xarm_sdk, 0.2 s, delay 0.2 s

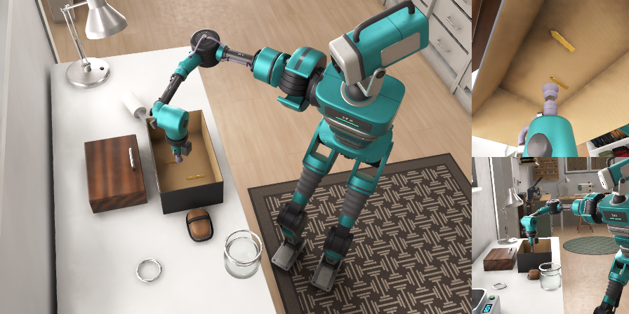R 352 -428 84, 0 0 -100, -99 -11 0, 0. Camera 1100 172 1269, -56 -30 -77, -51 86 3
arm.set_servo_cartesian([351.5, -428.1, 84.5, -179.9, 0.0, -83.8])
arm.set_gripper_position(0)

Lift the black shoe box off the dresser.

arm.set_servo_cartesian([351.4, -428.0, 9.8, -179.9, -0.3, -83.4])
